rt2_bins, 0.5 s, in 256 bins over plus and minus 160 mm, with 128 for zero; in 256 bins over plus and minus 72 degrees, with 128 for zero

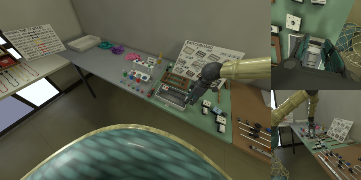R 555 -224 98, 0 -3 -100, -95 30 -1, 43. Base. Camera 123 24 602, 60 20 -77, 31 -95 0

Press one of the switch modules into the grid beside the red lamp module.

0 183 200 140 126 128 132 177 128 128 128
